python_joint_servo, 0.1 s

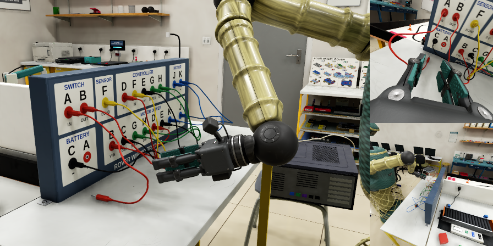R joints 110 -14 60 120 34 99 136, 561 283 956, 94 15 -32, 16 -99 0, 38. Torso joints 636. Camera 224 888 1233, 42 -87 -25, -90 -44 1
arm.servo_j([1.912, -0.237, 1.045, 2.093, 0.588, 1.724, 2.378])
arm.gripper.move(0.038)
torso.move(0.636)

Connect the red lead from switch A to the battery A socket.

arm.servo_j([1.894, -0.224, 1.002, 2.025, 0.553, 1.644, 2.360])
